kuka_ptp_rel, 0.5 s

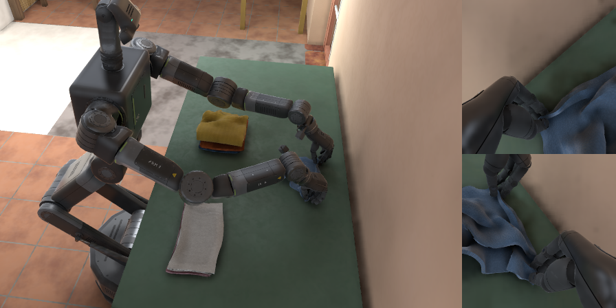R joints 69 14 -56 50 54 -56 3, 690 -94 818, -1 3 -100, 90 43 0, 3, tips 14 34 126, 21 52 126, 4 51 127, -13 48 121, -28 49 109. L joints 69 -1 -32 34 24 -57 12, 729 86 817, 0 -5 -100, -99 14 -1, 1, tips 14 -34 125, 21 -51 126, 4 -50 127, -12 -47 122, -28 -50 110. Torso joints 254. Base. Camera 513 -1055 1878, -8 73 -68, 99 13 2

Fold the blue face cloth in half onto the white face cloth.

R: PTP_REL {A1 -0.02, A2 0.10, A3 -0.01, A4 0.27, A5 -0.06, A6 -0.11, A7 0.16}
R: GRIP(0.0)
R: SET_thumb({thumb_x 7.6, thumb_y 47.4, thumb_z -29.2})
R: SET_index({index_x -2.6, index_y -20.2, index_z -11.9})
R: SET_middle({middle_x 1.5, middle_y -11.4, middle_z -8.2})
R: SET_ring({ring_x 0.0, ring_y -1.0, ring_z -0.2})
L: PTP_REL {A1 -0.04, A2 0.03, A3 0.00, A4 0.09, A5 -0.01, A6 -0.03, A7 0.02}
L: GRIP(0.0)
L: SET_thumb({thumb_x 5.3, thumb_y -29.5, thumb_z -22.7})
L: SET_index({index_x -1.8, index_y 17.0, index_z -10.3})
L: SET_middle({middle_x 0.5, middle_y 9.5, middle_z -5.9})
